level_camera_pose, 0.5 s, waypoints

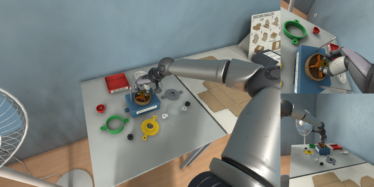R 10 478 439, 1 100 0, -91 1 42, 19, tips 12 23 105, 20 54 105, 4 54 105, -8 34 48. Base. Head -22 48. Camera 581, 0 74 67, 100 0 0
R502620360501600500409501542019t500500500i500500500m500500500r500500500 B500500500 E500500

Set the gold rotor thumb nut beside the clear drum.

R502618360500600501400500491004t502520493i499490497m500491496r499502499 E501500
